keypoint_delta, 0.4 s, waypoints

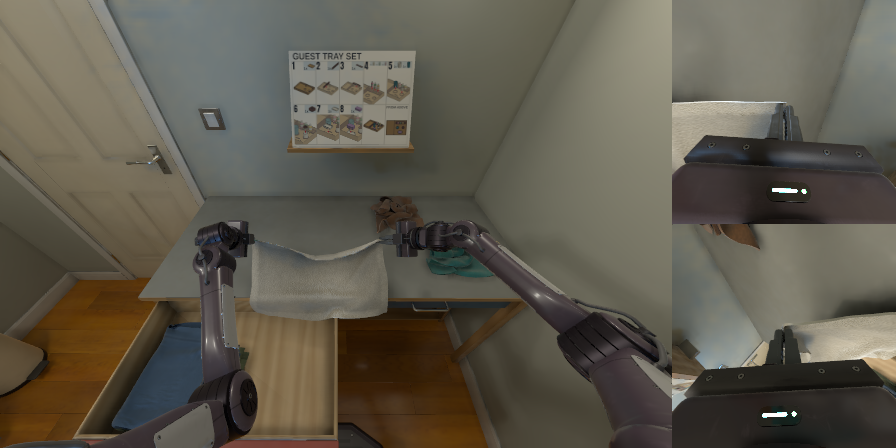R 166 579 533, -58 62 52, 0 65 -76, 3. L -298 577 531, 5 76 65, 0 -65 76, 3. Base. Head 0 43. Camera 1515, 0 68 73, 100 0 0

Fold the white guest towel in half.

R501515523499496502499491510 L499515523500496503500491511 B500500500
